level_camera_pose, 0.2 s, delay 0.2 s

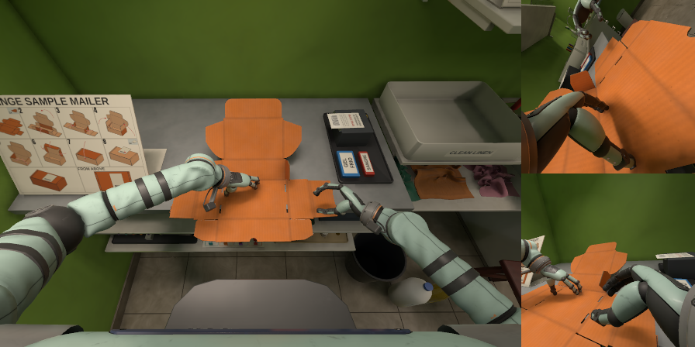R 159 561 301, -85 52 6, -6 -20 98, 35, tips 13 15 105, 18 63 105, 3 64 106. L -61 633 380, -4 98 20, -95 2 -30, 81, tips 13 9 103, 16 -84 105, 4 -90 105. Base. Head 0 54. Camera 1526, 0 82 57, 100 0 0
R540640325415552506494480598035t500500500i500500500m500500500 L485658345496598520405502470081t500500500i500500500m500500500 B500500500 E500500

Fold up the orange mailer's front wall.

R534641318423562516485458590036 L484661345493598520405499470069t503498500i503511502
